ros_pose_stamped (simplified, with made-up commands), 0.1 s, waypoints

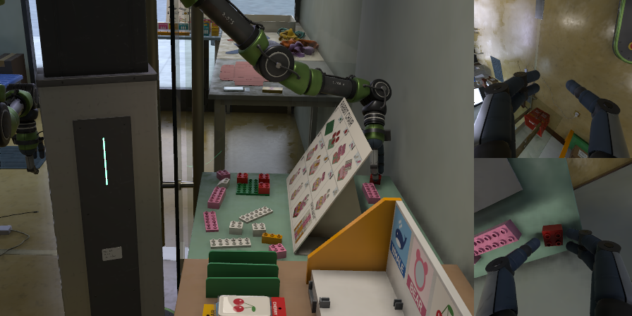R -45 -802 792, -9 -12 -99, 80 -60 0, 40, tips 0 -29 145, 12 28 147, -12 28 146. L 335 166 783, 52 -11 -85, -83 18 -53, 41, tips 0 29 145, 12 -28 147, -12 -28 147. Base. Camera -1336 85 1436, 88 -30 -37, -32 -95 2
right_pose: {position: {x: -0.0452, y: -0.8021, z: 0.7922}, orientation: {x: 0.891, y: 0.448, z: -0.068, w: 0.036}}
right_gripper: {position: 0.0395}
right_thumb: {thumb_x: 0.0000, thumb_y: -0.0288, thumb_z: 0.1450}
right_index: {index_x: 0.0115, index_y: 0.0278, index_z: 0.1466}
right_middle: {middle_x: -0.0115, middle_y: 0.0279, middle_z: 0.1464}
left_pose: {position: {x: 0.3350, y: 0.1665, z: 0.7832}, orientation: {x: -0.605, y: 0.747, z: -0.215, w: 0.174}}
left_gripper: {position: 0.0405}
left_thumb: {thumb_x: 0.0000, thumb_y: 0.0292, thumb_z: 0.1454}
left_index: {index_x: 0.0115, index_y: -0.0284, index_z: 0.1466}
left_middle: {middle_x: -0.0115, middle_y: -0.0284, middle_z: 0.1466}
base: {forward: 0.0000, left: 0.0000, turn_left: 0.000}

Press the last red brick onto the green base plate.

right_pose: {position: {x: -0.0455, y: -0.8018, z: 0.7833}, orientation: {x: 0.892, y: 0.446, z: -0.068, w: 0.035}}
right_gripper: {position: 0.0397}
right_thumb: {thumb_x: 0.0000, thumb_y: -0.0289, thumb_z: 0.1450}
right_index: {index_x: 0.0115, index_y: 0.0272, index_z: 0.1466}
right_middle: {middle_x: -0.0115, middle_y: 0.0274, middle_z: 0.1463}
left_pose: {position: {x: 0.3352, y: 0.1665, z: 0.7830}, orientation: {x: -0.607, y: 0.746, z: -0.214, w: 0.172}}
left_gripper: {position: 0.0400}
left_thumb: {thumb_x: 0.0000, thumb_y: 0.0295, thumb_z: 0.1456}
left_index: {index_x: 0.0115, index_y: -0.0289, index_z: 0.1462}
left_middle: {middle_x: -0.0115, middle_y: -0.0289, middle_z: 0.1462}
base: {forward: 0.0001, left: 0.0001, turn_left: 0.000}
